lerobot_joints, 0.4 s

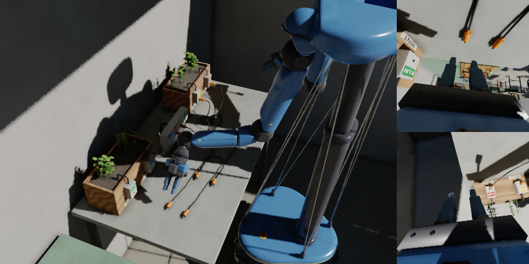R joints 54 -9 109 40 -78 -63, 412 -439 178, 70 9 -70, -13 99 0, 30. L joints 31 7 80 -36 -69 68, 420 559 98, -1 63 -78, -100 -2 0, 30. Torso joints 816. Base. Camera -209 1413 1350, 37 -65 -66, -86 -50 1
{"right_j1.pos": 54.3, "right_j2.pos": -8.7, "right_j3.pos": 108.8, "right_j4.pos": 39.7, "right_j5.pos": -78.0, "right_j6.pos": -62.8, "right_grip.pos": 32, "left_j1.pos": 30.6, "left_j2.pos": 7.4, "left_j3.pos": 79.5, "left_j4.pos": -35.9, "left_j5.pos": -69.5, "left_j6.pos": 68.2, "left_grip.pos": 32, "t1.pos": 816.4, "forward.pos": 0.0, "left.pos": 0.0, "turn_left.pos": 0.0}

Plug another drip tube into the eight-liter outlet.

{"right_j1.pos": 54.3, "right_j2.pos": -8.7, "right_j3.pos": 108.8, "right_j4.pos": 39.7, "right_j5.pos": -78.0, "right_j6.pos": -62.8, "right_grip.pos": 32, "left_j1.pos": 30.4, "left_j2.pos": 7.9, "left_j3.pos": 73.8, "left_j4.pos": -37.1, "left_j5.pos": -65.2, "left_j6.pos": 71.5, "left_grip.pos": 32, "t1.pos": 816.4, "forward.pos": 0.0, "left.pos": -0.2, "turn_left.pos": 0.0}
